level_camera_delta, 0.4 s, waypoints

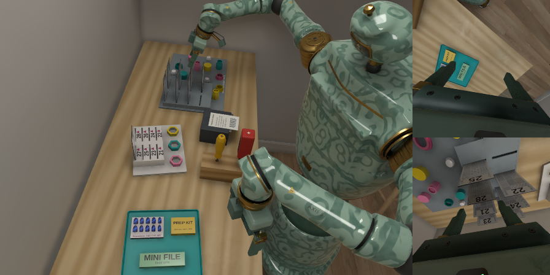R 1 784 1179, -31 95 2, -8 -1 -100, 74. L 138 678 361, 0 100 0, 30 0 -95, 110. Base. Camera 955, 6 73 68, 100 -8 0

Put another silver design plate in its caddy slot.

R501538496500500501500 L500500500 B500500500
